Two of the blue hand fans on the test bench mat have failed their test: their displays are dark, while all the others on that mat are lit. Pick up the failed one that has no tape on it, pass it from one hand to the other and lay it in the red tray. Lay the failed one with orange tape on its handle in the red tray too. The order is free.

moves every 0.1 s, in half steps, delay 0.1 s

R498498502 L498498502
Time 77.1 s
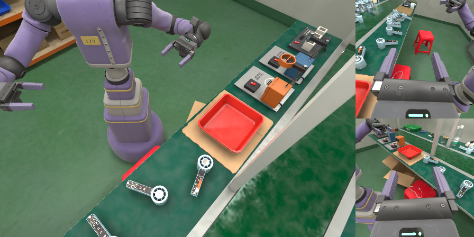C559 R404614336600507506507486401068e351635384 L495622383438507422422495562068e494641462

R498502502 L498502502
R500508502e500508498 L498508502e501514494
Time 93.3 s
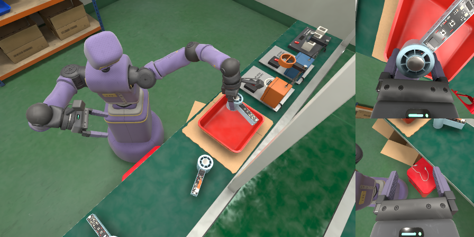C559 R443648333584553514517500401068e376665351 L561671374531594487461500408057e518646425

hold
R498500502
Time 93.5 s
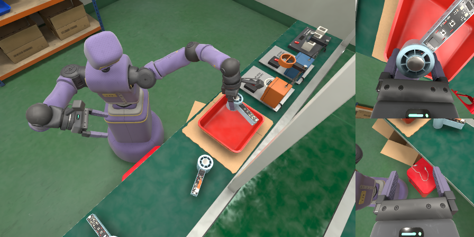C559 R443648333584553514517500401068e376665351 L561671374531594487461500408057e518647425

hold
hold
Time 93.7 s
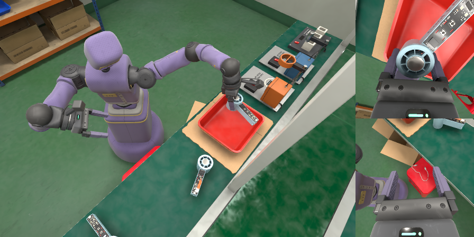C559 R443648333584553514517500401068e376665351 L561671374531594487461500408057e518647425

L498522502
L496548503
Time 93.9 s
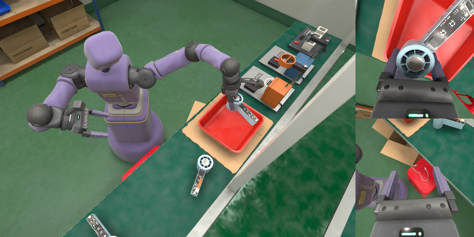C559 R443648333584553514517500401068e376665351 L561671374531594487461500408057e518647425

L496554503
L496546503500498498500
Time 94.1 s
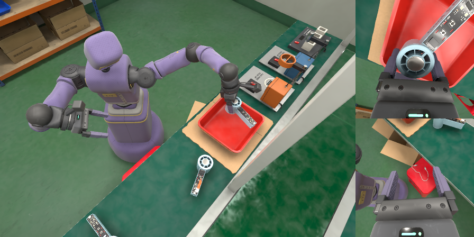C559 R443648333584553514517500401068e376665351 L561678374531594487461500408057e519649427

L496532503
L496522503
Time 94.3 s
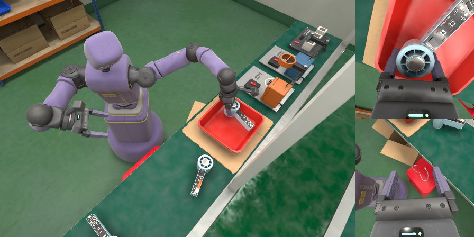C559 R443648333584553514517500401068e376665351 L561683374532594487462501408057e519650428

L496516503
L498512502
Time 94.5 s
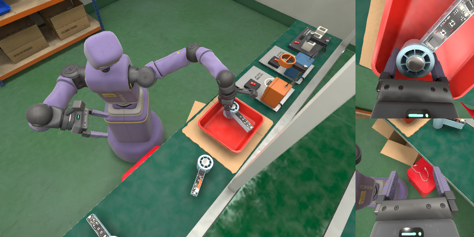C559 R443648333584553514517500401068e376665351 L561686374532594487462501408057e519651429

hold
hold
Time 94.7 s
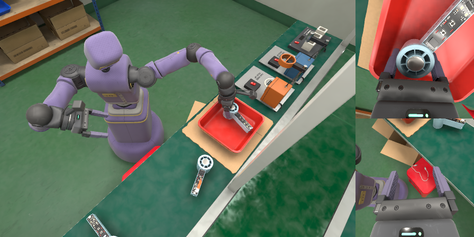C559 R443648333584553514517500401068e376665351 L561687374532594487462501408057e519651429

L496498503
hold
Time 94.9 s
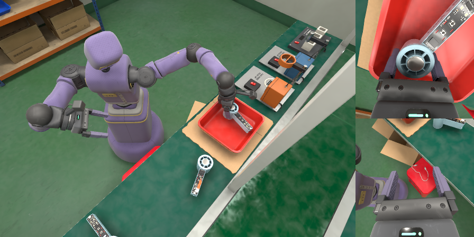C559 R443648333584553514517500401068e376665351 L561687374532594487462501408057e519651429

hold
hold
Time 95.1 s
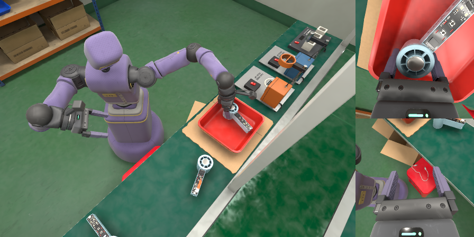C559 R443648333584553514517500401068e376665351 L561687374532594487462501408057e519651429

hold
L498496502
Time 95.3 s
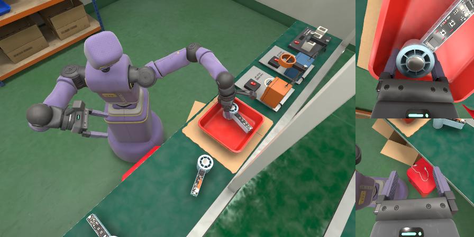C559 R443648333584553514517500401068e376665351 L561687374532594487462501408057e519651429

L500494502
hold
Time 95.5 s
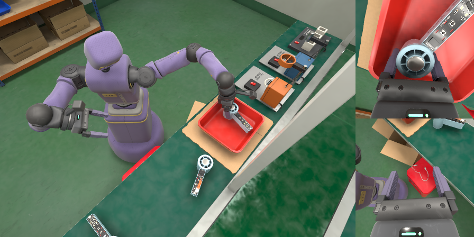C559 R443648333584553514517500401068e376665351 L561687374532594487462501408057e519651429

hold
hold
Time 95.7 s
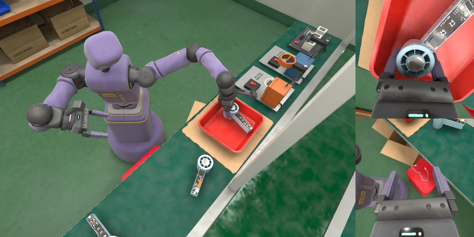C559 R443648333584553514517500401068e376665351 L561687374532594487462501408057e519651429

L496498503498500500511
hold
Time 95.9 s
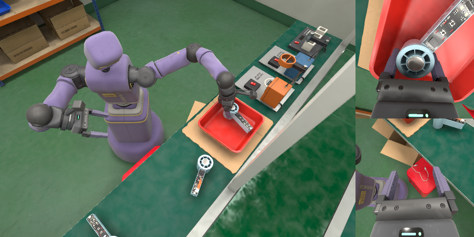C559 R443648333584553514517500401068e376665351 L561687374532594487462500408057e519651429

hold
hold
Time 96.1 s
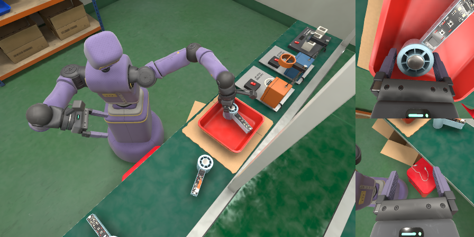C559 R443648333584553514517500401068e376665351 L561687374532594487462500408068e519651429

L498490502e507508489
L498472502
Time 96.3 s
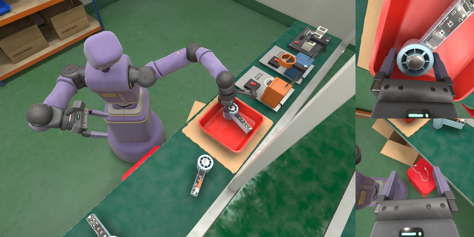C559 R443648333584553514517500401068e376665351 L561687374532594487462500408068e519651429

L498450502
L498430502
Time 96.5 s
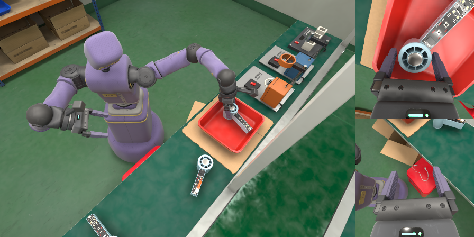C559 R443648333584553514517500401068e376665351 L561682374532594487462500408068e519652429

L490428485500508498500
L476440461500520498500
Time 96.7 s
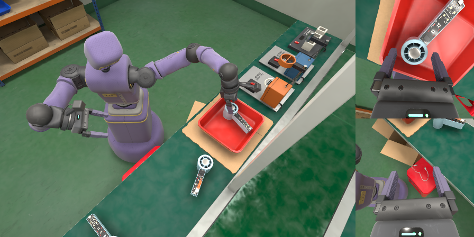C559 R443648333584553514517500401068e376665351 L561674373532594486461500408068e519650427

L466462442498528498500
L460486433496532499500
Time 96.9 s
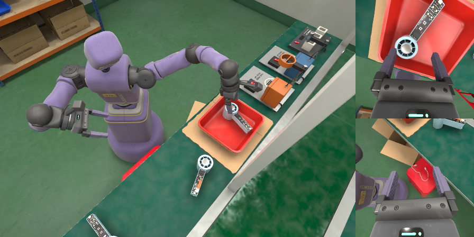C559 R443648333584553514517500401068e376665351 L558668368531594484453500412068e519647422

L460500431496534499500
L460504431496534499500
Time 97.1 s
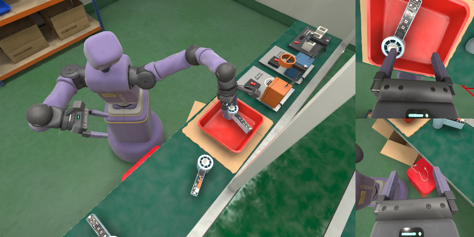C559 R443648333584553514517500401068e376665351 L554668360529593479442499418068e519646419

L458506431495536497500
L458506429495536497500
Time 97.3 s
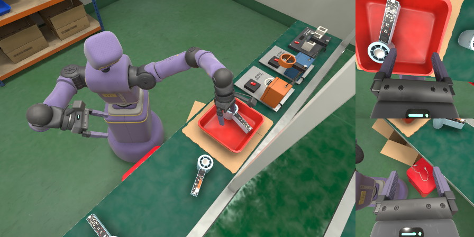C559 R443648333584553514517500401068e376665351 L549668352527593474432499427068e518645415

L458506429496534499500
L458506431496534499500
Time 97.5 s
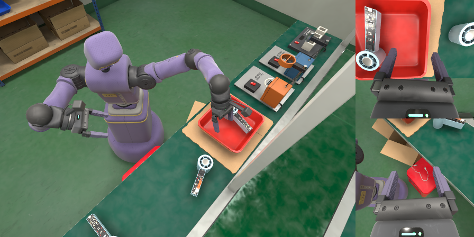C559 R443648333584553514517500401068e376665351 L545669344524592470423500436068e518644411

L458504431494536499500
L458504431494536499500
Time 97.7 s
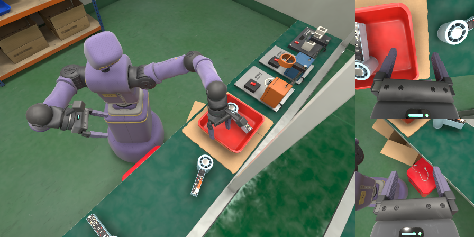C559 R443648333584553514517500401068e376665351 L541670336521592466415499447068e517642406

L458504431496534499500
L458504433496534499500
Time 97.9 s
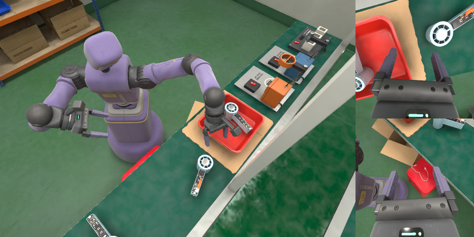C559 R443648333584553514517500401068e376665351 L536670328516591462409499459068e515641401

L461504439496532499500
L467504450496526499500
